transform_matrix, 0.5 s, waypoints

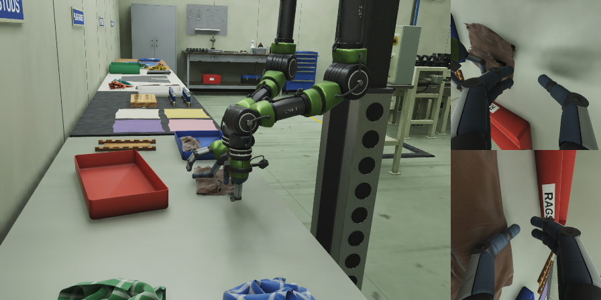R 455 3 862, 83 0 -56, 56 0 83, 17, tips 0 -18 146, 12 16 147, -12 16 146. L 369 203 874, 0 -59 -81, 0 81 -59, 40, tips 0 29 146, 12 -28 147, -12 -28 147. Base. Camera 637 1257 1316, -22 -93 -29, -98 21 4
right matrix: -0.001 0.555 0.832 0.455 1.000 0.000 0.002 0.003 0.001 0.832 -0.555 0.862; gripper: 0.017; thumb: 0.000 -0.018 0.146; index: 0.012 0.016 0.147; middle: -0.012 0.016 0.146
left matrix: -1.000 0.005 -0.002 0.369 0.005 0.810 -0.587 0.203 -0.001 -0.587 -0.810 0.874; gripper: 0.040; thumb: 0.000 0.029 0.146; index: 0.012 -0.028 0.147; middle: -0.012 -0.028 0.147
base: 0.000 0.000 0.000

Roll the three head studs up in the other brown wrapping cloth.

right matrix: -0.001 0.550 0.835 0.462 1.000 0.002 0.000 0.002 -0.002 0.835 -0.550 0.860; gripper: 0.022; thumb: 0.000 -0.023 0.147; middle: -0.012 0.017 0.146
left matrix: -1.000 0.004 -0.003 0.369 0.005 0.810 -0.587 0.203 0.000 -0.587 -0.810 0.874
base: 0.001 0.000 0.000
